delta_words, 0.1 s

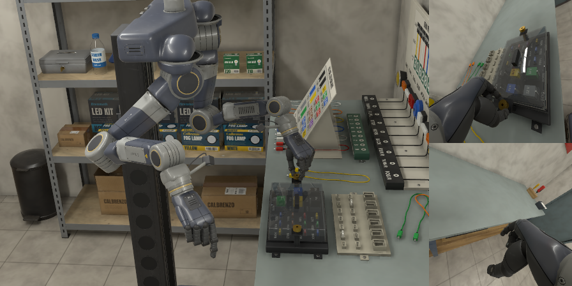R -73 852 1211, 0 100 1, 56 1 -83, 50, tips 15 2 124, 15 91 126, 6 43 74, -10 40 66, -21 39 59. L 227 959 1731, 0 100 1, -56 -1 83, 9, tips 16 -30 124, 15 -62 126, 6 -45 63, -10 -43 56, -22 -42 51. Base. Camera 1035, -2 43 90, 100 5 0

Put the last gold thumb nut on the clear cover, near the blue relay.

R right 0 tipaway 0 open 1t500500500i500500500m500500500l500500500 L right 1 near 1 cw 23 close 9t499490497i502512496m500500500r500500500l500500500 B500500500
